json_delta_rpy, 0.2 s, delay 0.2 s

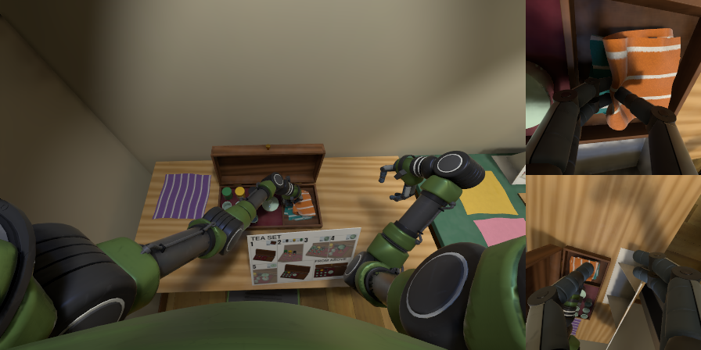R 447 -422 372, 0 0 -100, -88 -47 0, 50, tips 0 -34 146, 12 33 147, -12 33 147. L 505 -125 60, 1 -17 -99, 9 -98 17, 0, tips 0 8 145, 12 -7 146, -12 -7 146. Base. Head 3 60. Camera 100 1 1030, 49 3 -87, 5 -100 0

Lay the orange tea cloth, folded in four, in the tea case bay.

{"right": {"grip": 0.40}, "left": {"position": {"x": 0.1, "y": 0.4, "z": 1.6}, "thumb": {"thumb_x": 0.0, "thumb_y": 20.6, "thumb_z": 9.9}, "index": {"index_x": 0.0, "index_y": -17.1, "index_z": 6.7}, "middle": {"middle_x": 0.0, "middle_y": -17.3, "middle_z": 6.7}}}
